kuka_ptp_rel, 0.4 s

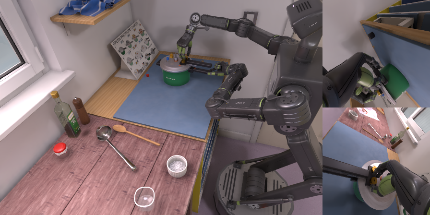R joints 91 47 -78 60 114 -79 -55, 588 -293 186, 0 0 -100, 38 92 0, 29, tips 15 24 124, 24 68 125, 6 69 125, -10 40 66, -21 39 59. L joints 62 -13 -90 95 1 -74 -19, 420 -254 114, 95 2 -30, 7 96 27, 23, tips 15 -27 124, 24 -64 126, 6 -67 125, -10 -43 56, -22 -42 51. Torso joints 446. Base. Camera 230 899 877, 32 -67 -67, -93 -37 -7

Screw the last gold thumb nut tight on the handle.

R: PTP_REL {A1 0.17, A2 2.47, A3 -0.73, A4 5.24, A5 -2.87, A6 4.64, A7 9.54}
R: GRIP(20.4)
R: SET_thumb({thumb_x 0.9, thumb_y 4.4, thumb_z -0.9})
R: SET_index({index_x -0.5, index_y -4.1, index_z -0.5})
R: SET_middle({middle_x 0.0, middle_y -2.5, middle_z 0.0})
L: GRIP(8.0)
